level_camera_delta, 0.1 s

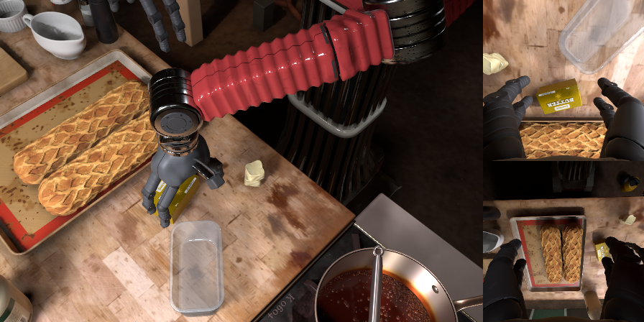R -167 551 685, 0 100 0, 70 0 -72, 126, tips 18 -74 147, 18 74 147, -18 74 147, -18 -74 147. L -96 723 426, -3 100 -2, -70 -4 -71, 106, tips 18 61 147, 18 -61 147, -18 -61 147, -18 61 147. Camera 810, 1 82 57, 100 -1 0

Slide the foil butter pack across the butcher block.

R500500500 L481502524501480498509t500504499i500496500m500496500r500504500
